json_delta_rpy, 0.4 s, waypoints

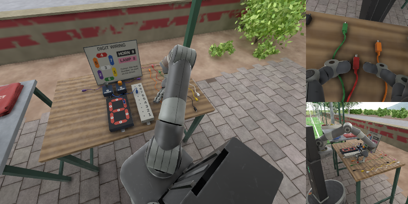R 342 -372 823, -62 34 -70, 38 92 11, 25, tips 0 -25 158, 30 124 157, 0 23 160, -30 125 157. Base. Head -41 53. Camera -4 108 1559, 46 -39 -80, -65 -76 0

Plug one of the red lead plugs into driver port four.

{"arm": {"position": {"x": -3.9, "y": 4.2, "z": -15.8}, "rotation": {"roll": 0.0, "pitch": -0.1, "yaw": -0.2}, "grip": 0.17, "thumb": {"thumb_x": 0.0, "thumb_y": -0.6, "thumb_z": -0.1}, "middle": {"middle_x": 0.0, "middle_y": 0.6, "middle_z": -0.2}, "ring": {"ring_x": 0.0, "ring_y": 0.1, "ring_z": 0.2}}}
